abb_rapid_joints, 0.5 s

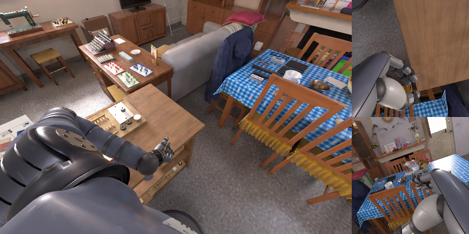R joints -10 46 64 126 82 -75 52, 406 -453 565, 61 63 -48, 78 -59 22, 96, tips 15 -12 123, 21 106 124, 4 106 125, -13 107 122, -28 104 102. L joints 20 62 -81 133 -13 -79 -78, 368 272 178, 95 23 -21, 19 8 98, 15, tips 15 -32 124, 24 -62 125, 6 -62 125, -10 -40 66, -22 -39 60. Torso joints 898. Base. Head 35 51. Camera 113 42 784, 52 36 -77, 57 -82 0
T_ROB_R: MoveAbsJ [-10.2,46.0,64.1,125.7,82.5,-74.7,51.6], vmax, fine, tool0;
T_ROB_R: g_MoveTo 96.0;
T_ROB_R: Set_thumb [14.9,-12.0,123.1];
T_ROB_R: Set_index [21.1,105.6,124.2];
T_ROB_R: Set_middle [3.9,106.3,125.3];
T_ROB_R: Set_ring [-12.6,106.7,121.6];
T_ROB_R: Set_little [-28.2,104.3,102.2];
T_ROB_L: MoveAbsJ [20.3,61.9,-81.2,133.2,-13.2,-78.5,-77.8], vmax, fine, tool0;
T_ROB_L: g_MoveTo 14.8;
T_ROB_L: Set_thumb [15.1,-32.2,124.5];
T_ROB_L: Set_index [23.8,-61.6,125.1];
T_ROB_L: Set_middle [6.4,-62.4,125.0];
T_ROB_L: Set_ring [-9.7,-40.4,65.8];
T_ROB_L: Set_little [-21.7,-39.4,59.7];
Set_torso [897.6];
Set_base [0.0,0.0,0.0];
Set_head [34.6,50.8];

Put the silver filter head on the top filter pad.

T_ROB_R: MoveAbsJ [-10.0,46.4,63.0,125.4,81.9,-74.1,51.8], vmax, fine, tool0;
T_ROB_L: MoveAbsJ [20.6,62.2,-81.0,133.0,-12.2,-77.9,-78.0], vmax, fine, tool0;
T_ROB_L: g_MoveTo 15.4;
T_ROB_L: Set_index [23.8,-61.7,125.6];
T_ROB_L: Set_middle [6.4,-62.4,124.8];
T_ROB_L: Set_ring [-9.7,-40.4,65.4];
T_ROB_L: Set_little [-21.6,-39.5,59.8];
Set_base [56.5,-0.1,-0.1];
